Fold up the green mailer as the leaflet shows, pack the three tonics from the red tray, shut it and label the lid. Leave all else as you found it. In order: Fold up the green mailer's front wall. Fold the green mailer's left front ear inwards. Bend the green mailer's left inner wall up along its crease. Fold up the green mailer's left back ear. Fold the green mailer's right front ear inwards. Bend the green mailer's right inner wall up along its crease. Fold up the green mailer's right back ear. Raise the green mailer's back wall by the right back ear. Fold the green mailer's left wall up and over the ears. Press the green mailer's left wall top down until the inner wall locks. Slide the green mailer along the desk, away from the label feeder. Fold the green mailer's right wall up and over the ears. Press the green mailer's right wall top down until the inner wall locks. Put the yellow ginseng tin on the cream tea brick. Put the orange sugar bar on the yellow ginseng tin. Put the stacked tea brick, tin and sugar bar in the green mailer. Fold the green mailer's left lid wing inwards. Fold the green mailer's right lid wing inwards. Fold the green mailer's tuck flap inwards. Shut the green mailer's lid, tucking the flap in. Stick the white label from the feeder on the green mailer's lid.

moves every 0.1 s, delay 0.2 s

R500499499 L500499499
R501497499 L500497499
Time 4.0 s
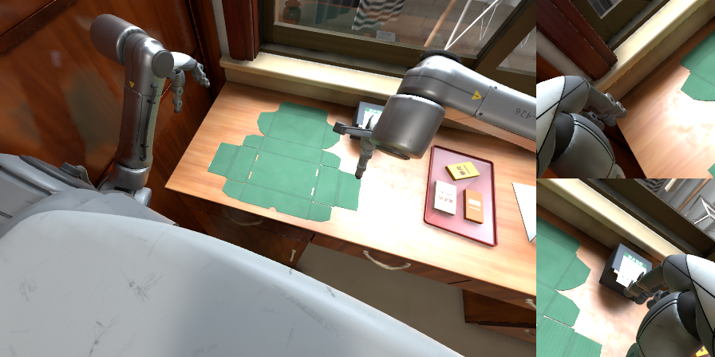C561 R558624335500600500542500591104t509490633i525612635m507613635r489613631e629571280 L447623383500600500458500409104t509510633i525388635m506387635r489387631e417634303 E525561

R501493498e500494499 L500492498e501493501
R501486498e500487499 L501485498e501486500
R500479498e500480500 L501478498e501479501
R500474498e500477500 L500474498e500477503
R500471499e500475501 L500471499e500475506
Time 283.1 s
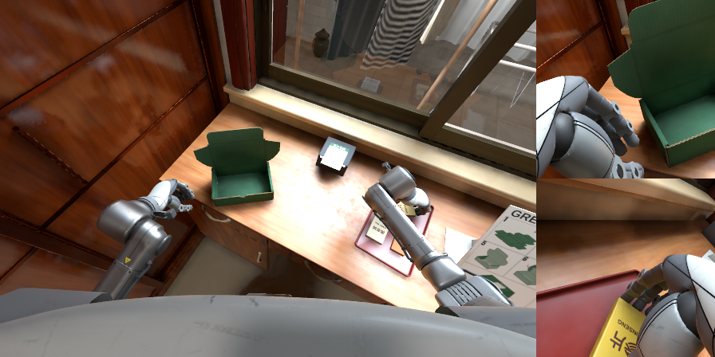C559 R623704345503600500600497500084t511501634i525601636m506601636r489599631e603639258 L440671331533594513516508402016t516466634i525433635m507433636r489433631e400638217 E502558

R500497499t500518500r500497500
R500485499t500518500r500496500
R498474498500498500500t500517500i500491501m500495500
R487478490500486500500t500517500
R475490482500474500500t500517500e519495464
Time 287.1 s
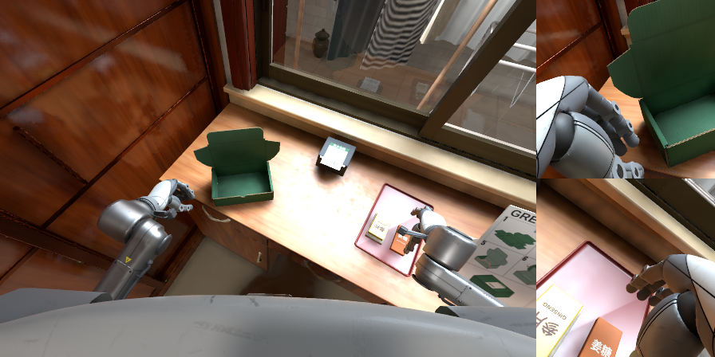C559 R613692316502600503553497585104t508485630i525617632m506618632r489619629e635614217 L440671332533594513516508402016t516466634i525433635m507433636r489433631e400638218 E502558

R500525499500500500500
R500520498t500501501m500498501r500496501
R499511498t501505503i500496503m500495503r500493502
Rt501508504i500493504m500491503r500490502
Rt501511503i500490503m500489502r500489501
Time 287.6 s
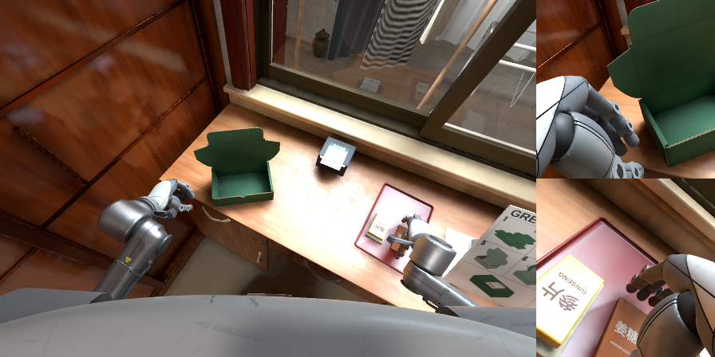C559 R613704316502600502553497585104t508485631i525617632m506616633r489615630e629620217 L440671332533594513516508402016t516466634i525433635m507433636r489433631e400638217 E502558

Rt502511501i500488501m500489500r500493501
Rt501508500i500495500m500495500r500495500
Rt499498500i500501500m500501500r500498500
Rt499506502i499498502m500499501
Rt499513503i499492502m500497500r500497501
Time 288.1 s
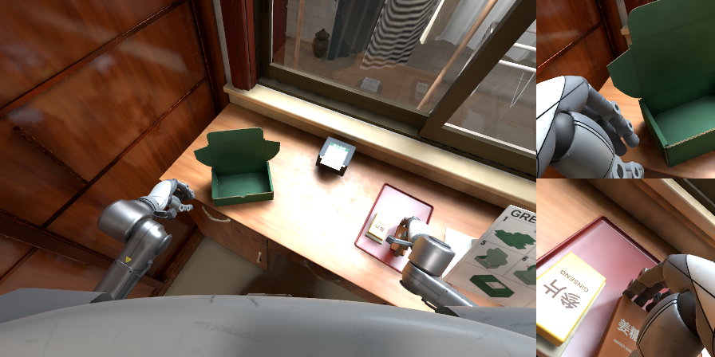C559 R613704316502600502553497585098t509493633i525607635m506607635r489606631e629620217 L440671332533594513516508402016t516466634i525433635m507433636r489433631e400638217 E502558

Rt500516502i499491502m500495500r500496501
R500498499t500517503i500489501m500492500
R500489499t500517503
R499479500t500517503
R499473500t500519503m500494500r500498500e512486501
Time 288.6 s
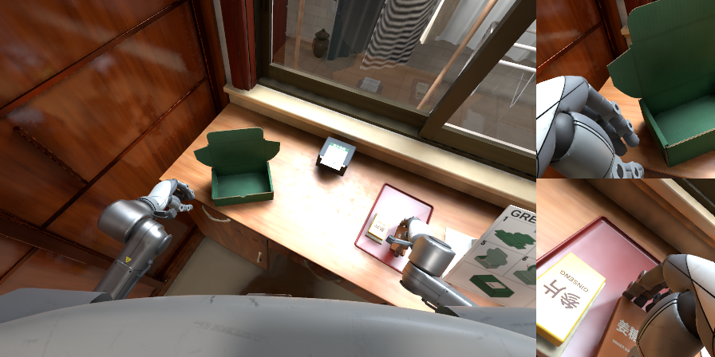C559 R613703316502600502553497585096t509493634i525605636m507605635r489605631e630619217 L440671332533594513516508402016t516466634i525433635m507433636r489433631e400638217 E502558

R497474501t500519503e511488503
R483483509t500519503e500503510
R468492518500501500500t500518503r500497500e488519520
R460496524t500518503e480527527
R461498523500501500500t500518503e479526527
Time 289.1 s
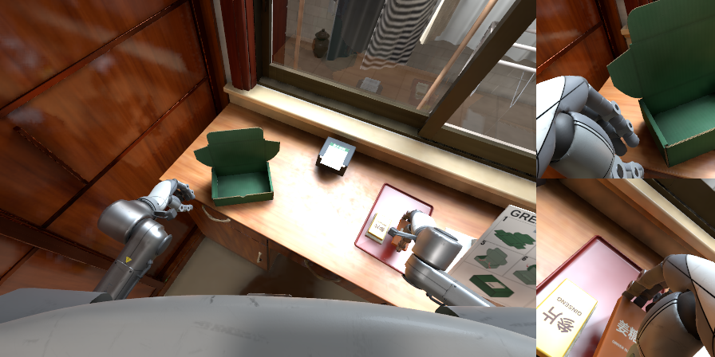C559 R607693320502600503553497585096t509493634i525605636m507605635r489605631e631619221 L440671332533594513516508402016t516466634i525433635m507433636r489433631e400638218 E502558

R474503514500501500500t500518503e484517518
R490507504t500518503
R499510499t500518503
R501511498t500514503i499493501m500496500
Rt500505501i500498500m500499500r500499500
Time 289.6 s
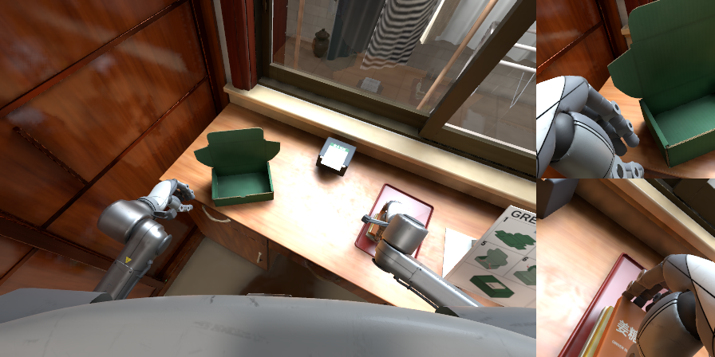C559 R596696326503600502554497584096t509493634i525605636m507605635r489605631e624627228 L440671332533594513516508402016t516466634i525433635m507433636r489433631e400638217 E502558

R500502499t500499500i500501500m500501500r500501500
hold
Ri500501500m500501500r500501500
Rt500501500i500501500m500501500r500501500
Rt500498499i500503500m500503500r500503500
Rt499495497i500506499m500507500r500507500
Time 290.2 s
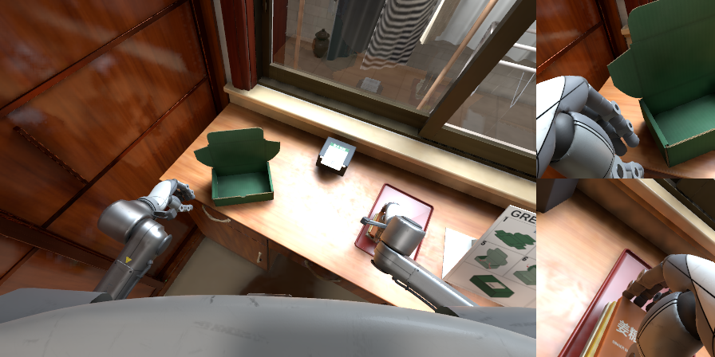C559 R596698326502600502554497584100t509490633i525607636m507607635r489606631e623628228 L440671332533594513516508402016t516466634i525433635m507433636r489433631e400638217 E502558

Ri500506499m500507499r500508499
Rt500498499
R499497500t500501501
R499485500r500501500
R500474499500498500500t500501501i500497501m500498501r500500501
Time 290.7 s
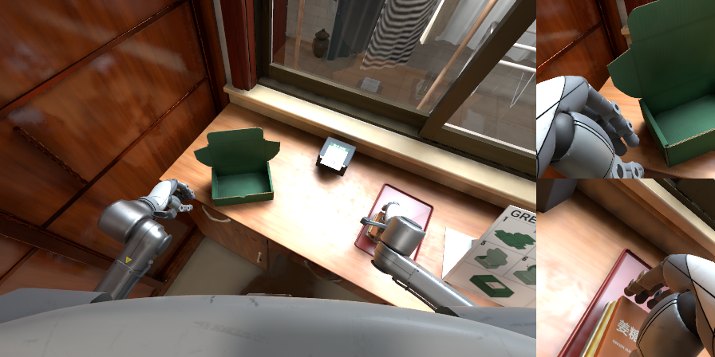C559 R596698326502600502554497584104t508486631i525614634m507614634r489614630e623628228 L440671332533594513516508402016t516466634i525433635m507433636r489433631e400638217 E502558

R500476498500485500500t500503502i500494501m500495501r500496501
R500485498500472500500t501506502i500491501m500492501r500492501e536464502
R501490498499465500500t501510501i500490500m500490500r500490500
R502491498499464500500t502511501i500490500m500489500r500489500
R501490498500464501500t501509500i500496500m500495500r500495500
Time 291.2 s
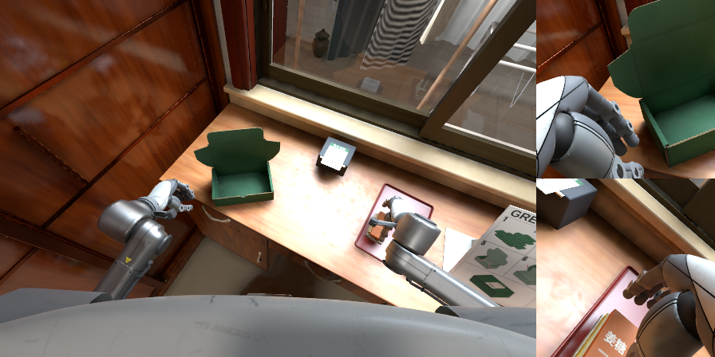C559 R596689326502600503531497595100t509491633i525606636m507608635r489609631e636615229 L440671332533594513516508402016t516466634i525433635m507433636r489433631e400638217 E502558

R500490498500463501500t498487495i500496500m500495500r500494500
R500489498500463501500t498486496m500497500r500496500
R500489499499463501500t499491499
R500490498499464502500t500504502m500498500
R501490499499464502500t501509502
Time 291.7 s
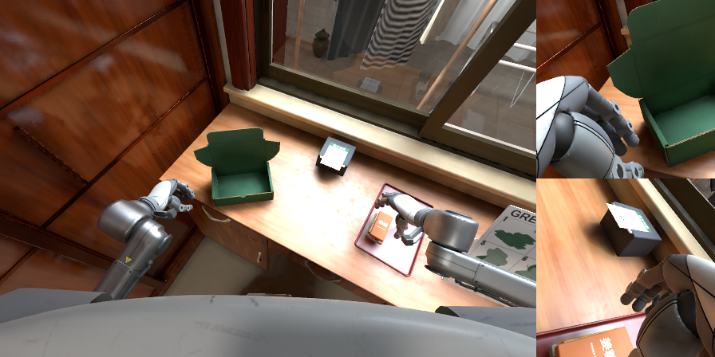C559 R596684325501600503460498592094t508487631i525597635m507598635r489598631e650591240 L440671332533594513516508402016t516466634i525433635m507433636r489433631e400638217 E502558

R501490498499467501500t502511501
R502490499499471501500t501509500
R502492498499478501500t501505500
R502495499499488500500t501505500
R501498498t500504501i500498500m500499500
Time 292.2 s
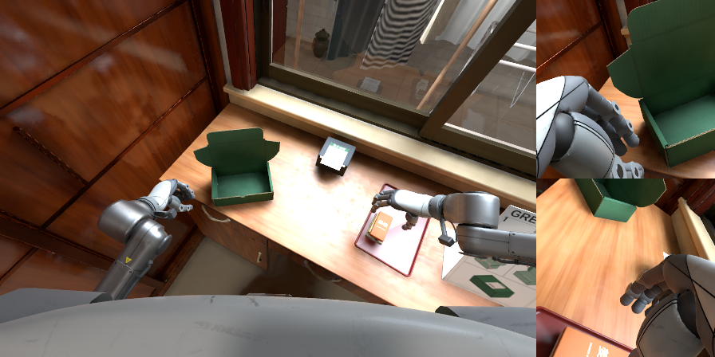C559 R596680325498600502420497560081t510500634i525597635m507597635r489598631e653567263 L440671332533594513516508402016t516466634i525433635m507433636r489433631e400638217 E502558

Rt500509501i499495500m500497500
R500499498500500500500t500501500i499500500m499500500
Rt500500499i500502500m500501500
Rt500498499
R499508500
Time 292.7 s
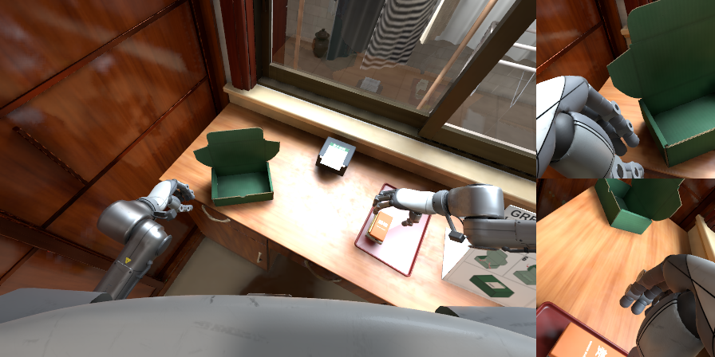C559 R596679324498600501416498555073t511506634i524595636m506596635r489598631e653565265 L440671331533594513516508402016t516466634i525433635m507433636r489433631e400638217 E502558

R499526499
R499540499
R500543499501500501500
R500537499
R500529498
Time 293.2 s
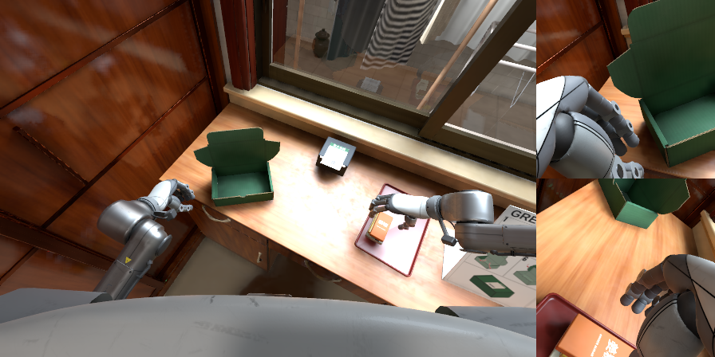C559 R597691325498600501416498554076t511505633i525597635m507597635r489598631e650577266 L440671331533594513516508402016t516466634i525433635m507433636r489433631e400638217 E502558

R501519498
R504509496
R507502494
R509500493
R506500495
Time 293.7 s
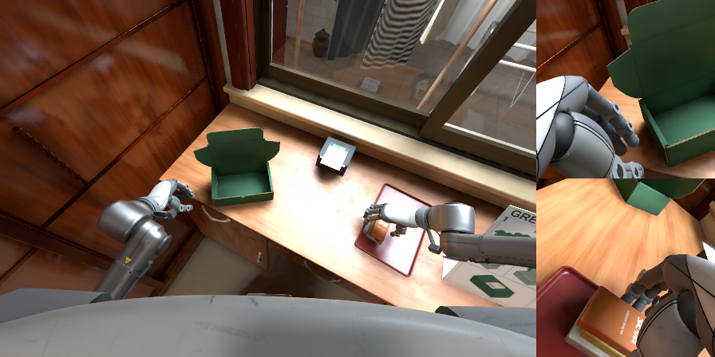C559 R599703323497600502416497554076t511505633i525597635m507597635r489598631e648585265 L440671331533594513516508402016t516466634i525433635m507433636r489433631e400638217 E502558

R500500499
R496501501
R496503501
R498503500
hold
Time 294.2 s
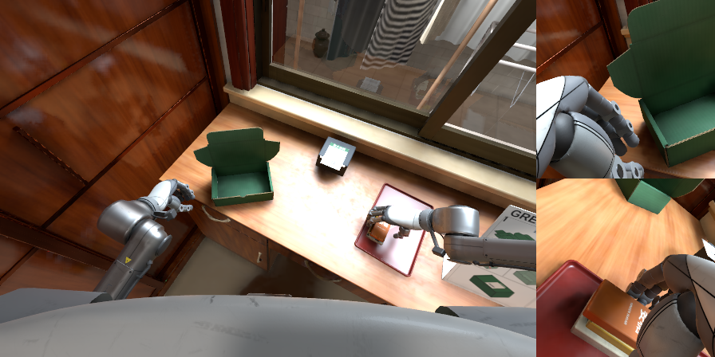C559 R599704323497600502416496554076t511505633i525597635m507597635r489598631e648585265 L440671332533594513516508402016t516466634i525433635m507433636r489433631e400638217 E502558

hold
hold
Rt501505501i500497500m500497500r500496500
Rt501508501i500493500m500493500r500493500
Rt502512500i500491500m500490500r500490500
R499500499t502511500i500489500m500489500r500489500
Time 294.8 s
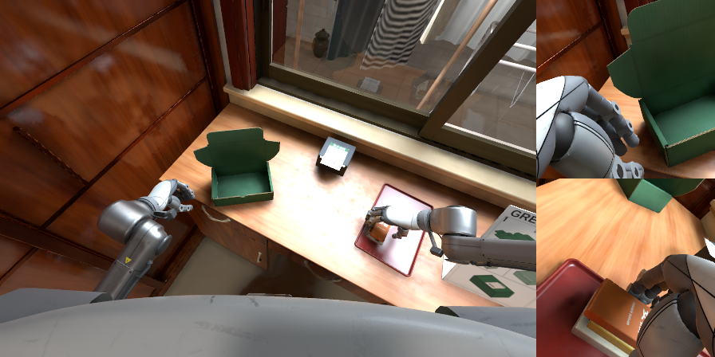C559 R599704323497600502416497554071t512508634i525594635m507594635r489595631e648586265 L440671331533594513516508402016t516466634i525433635m507433636r489433631e400638217 E502558

Rt502510500i500494500m500495500r500495500
Rt500503500i500495500m499500500r500495500
Rt500503500i500499500m500499500r500499500
Rt500512498i499494499m500496499
Rt501521497i499489499m500493499r500497500
Rt501523496i499488498
R499493499t502524496i499486498m500492499
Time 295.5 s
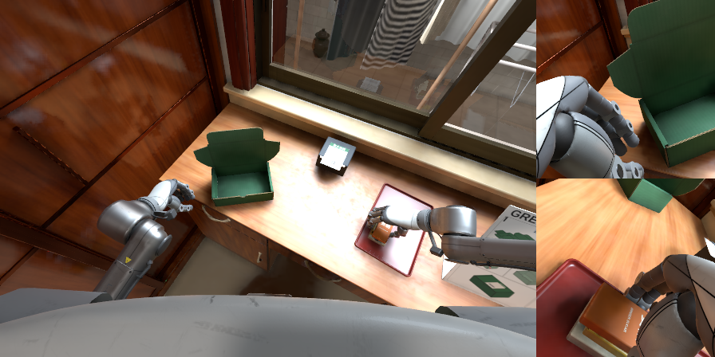C559 R599704323498600502416497554054t513516634i525585635m506586635r489586631e648586265 L440671332533594513516508402016t516466634i525433635m507433636r489433631e400638217 E502558

R499480499t502524496
R500467500500500500500t501524496m500492498r500496499
R499461499t501524496
R499468499t501524495
R499483499t501524495r500497500
Rt501524495
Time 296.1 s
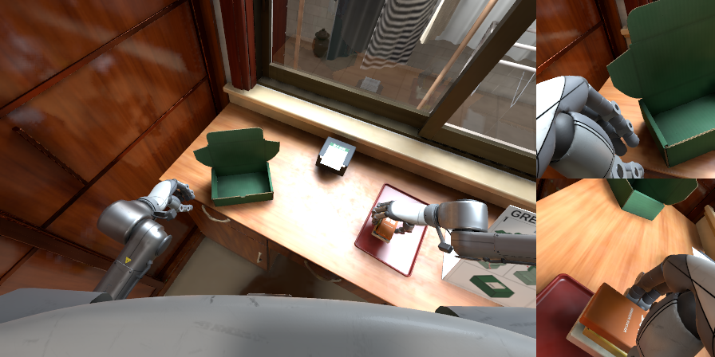C559 R599692323498600502416497554053t513516634i525585635m507585635r489585631e652574264 L440671331533594513516508402016t516466634i525433635m507433636r489433631e400638217 E502558

Rt501524496
R499499499t501524496
Rt501524496
Rt501524496
R498497498t501524496
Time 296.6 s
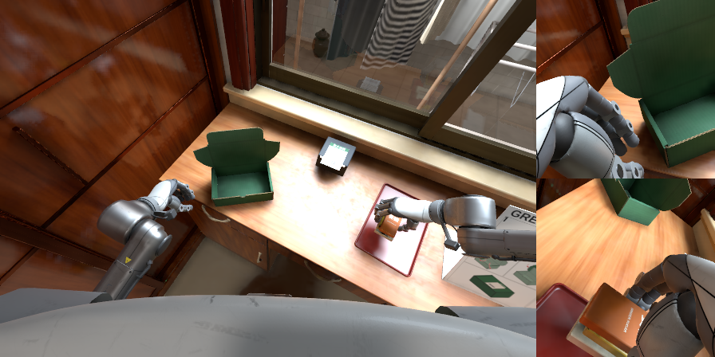C559 R599689323497600502416497554053t513516634i525585635m507585635r489585631e652573264 L440671331533594513516508402016t516466634i525433635m507433636r489433631e400638217 E502558

R498497497t501524495
Rt501524495
Rt501524495
Rt501524496
Rt501524496
R489490502500503500500t501524496
R475478505500507500500t501524496
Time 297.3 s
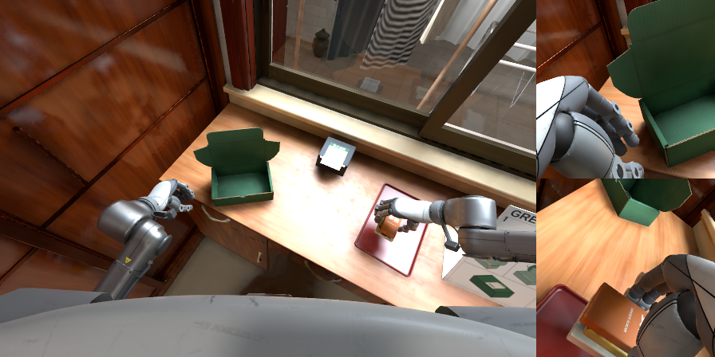C559 R599689322497600502416497554053t513516634i525585635m507585635r489585631e652573263 L440671331533594513516508402016t516466634i525433635m507433636r489433631e400638217 E502558

R464474508500509500500t501524496
R459478512500510500500t501524496
R454486516501510500500t501524496e492526505
R450492519501510500500t501524496e487535510
R448495520501510500500t501524496e483540514
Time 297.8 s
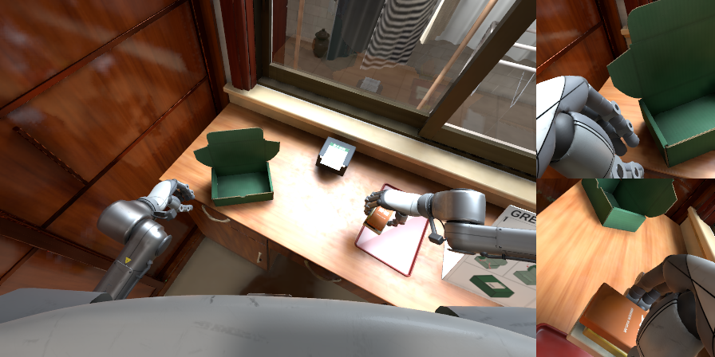C559 R584680327497600501424497565053t513516634i525585635m507585635r489585631e651578262 L440671332533594513516508402016t516466634i525433635m507433636r489433631e400638217 E502558

R448496520500510500500t501524496
R447495520501510500500t501524496
R448495520501510500500t501524496
R448496519501511500500t501524496
R448496520501510500500t501524496
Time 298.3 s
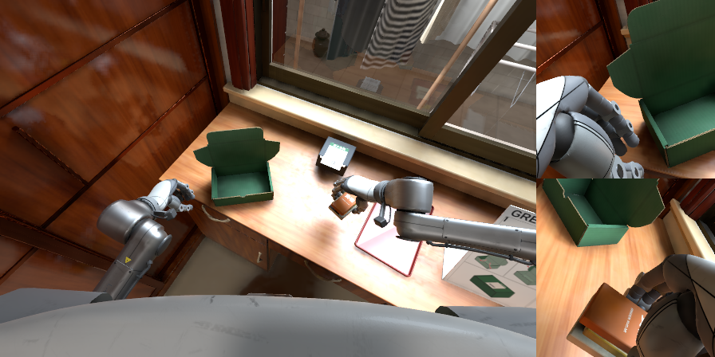C559 R555678338498600502439497579053t513516634i525585635m507585635r489585631e640599271 L440671331533594513516508402016t516466634i525433635m507433636r489433631e400638217 E502558

R447497520500510500500t501524496e458535527
R448496520501510500500t500524496e455531528
R448496519501510500500t500524496m500493499e452529527
R448496519501510500500t500524496e449527526
R448496520501510500500t500524495i500487498e445523525
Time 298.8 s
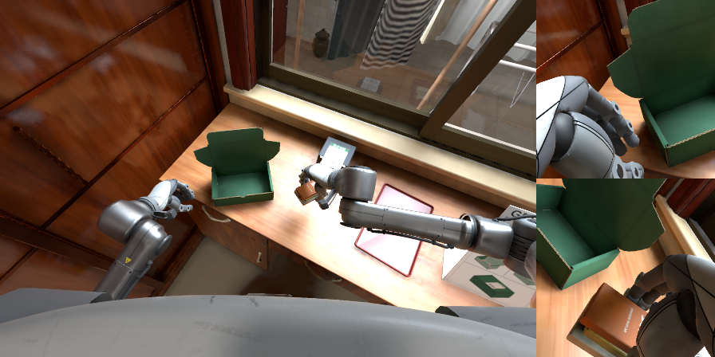C559 R531677348498600502454497589053t513516634i525585635m507585635r489585631e618617284 L440671331533594513516508402016t516466634i525433635m507433636r489433631e400638217 E502558

R448496520501510500500t500524495e443519524
R450498517501510499500t500524495e444515521
R452499513501509500500t500524495r500496499e446512518
R454500509501508500500t500524495
R456501507501507500500t500524495
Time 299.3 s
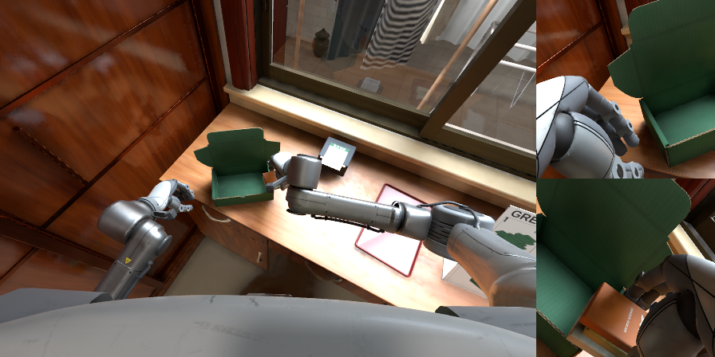C559 R502676358499600503472497596053t513516634i526585635m507585636r489585631e590627294 L440671331533594513516508402016t516466634i525433635m507433636r489433631e401638216 E502558

R458502506500507500500t500524495
R458502506501507500500t500524495e451502508
R463506507501506500500t500524495e456499507
R470512508501505500500t500524495e462498504
R482520508t500524496e473500500
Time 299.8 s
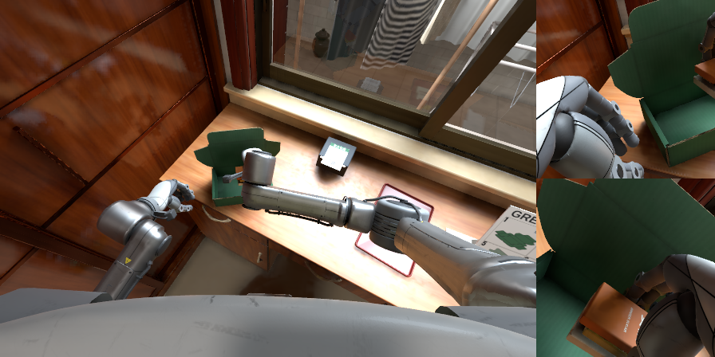C559 R482678362499600503484497599053t513516634i526585635m507585636r489585631e565629298 L440671331533594513516508402016t516466634i525433635m507433636r489433631e401638217 E502558

R493528506t500524496e484502497
R501534504t500524496e490504495
R503536502t500524495r500497500e491504494
R502532500t500524495e491504494
R501526499t500524495e491503495
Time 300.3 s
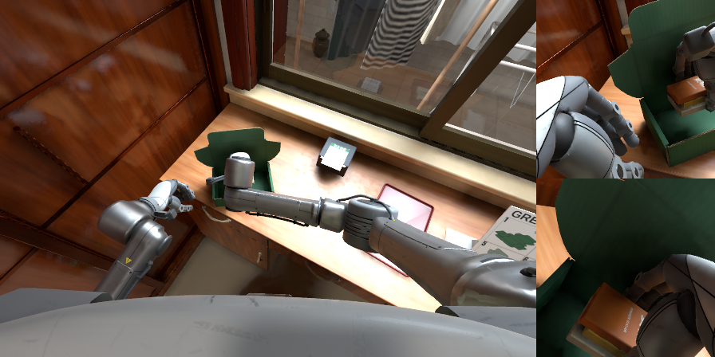C559 R475691366500600503487497599053t513516634i526584635m507585636r489585631e556630297 L440671331533594513516508402016t516466634i525433635m507433636r489433631e401638216 E502558

R502520499t500524495e493503496
R502517499t500522497i499489499e493502497
R502511499t500510499i499495499m500497499r500498500
Rt500499500i500501500m500501500r500501500
hold
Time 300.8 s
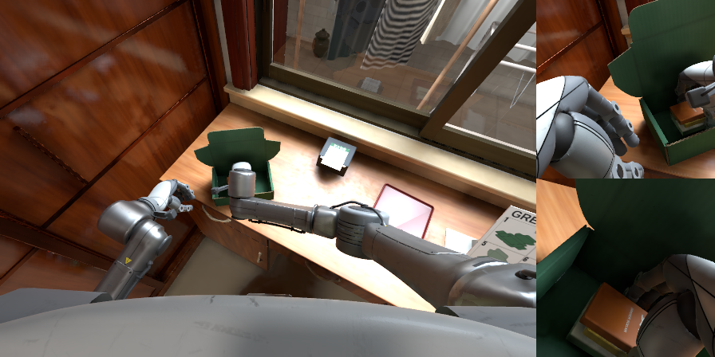C559 R475704366500600503487497599053t513516634i526585635m507585636r489585631e552631294 L440671331533594513516508402016t516466634i525433635m507433636r489433631e401638217 E502558

Rm500501500r500501500
Rt500500499i500501500m500501500r500501500
R501499499t500499500i500502500m500502500r500502500
Rt499495500i500506500m500506500r500506500
Rt499494500i500507500m500509499r500507500
Rt499496500i499505500m500509499
Rm499507499
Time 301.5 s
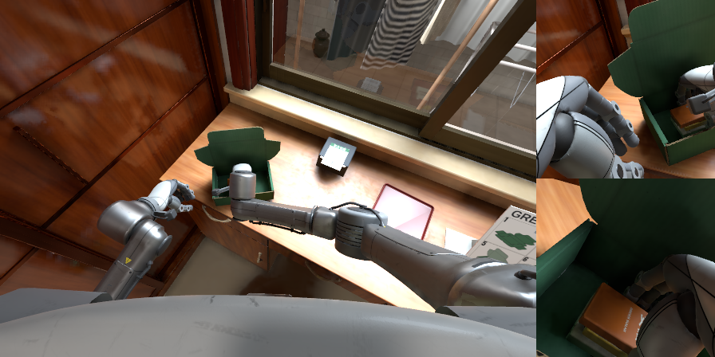C559 R475704366499600503487497599063t512511634i526590635m507589636r489590631e552631294 L440671331533594513516508402016t516466634i525433635m507433636r489433631e401638217 E502558

hold
Rm499501500
hold
R501498499m500499500
R501489499m500499500
R501476498t500502500i500499500m500500501r500499500
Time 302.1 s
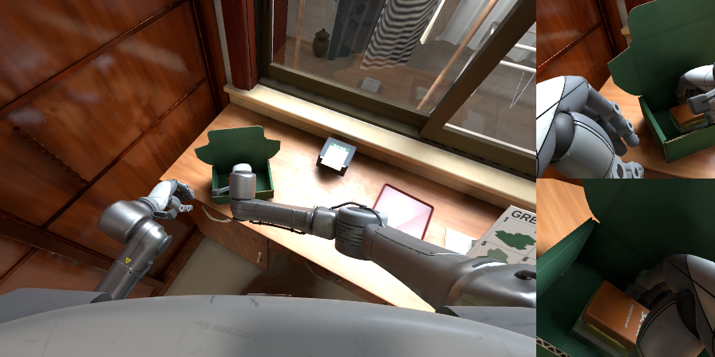C559 R475704366499600503487497599071t512508634i525593635m506596635r489594631e552631294 L440671331533594513516508402016t516466634i525433635m507433636r489433631e401638217 E502558

R501466495t501505500i500496500m500496500r500496500
R502462491t501508500i500492500m500493500r500492500e513497506
R503459485t502510501i500490500m500490500r500490500e515498505
R503456480t502511500i500489500m500489500r500489500e514499503
R502467483t502510500i500489500m501489500r500489500e508499501
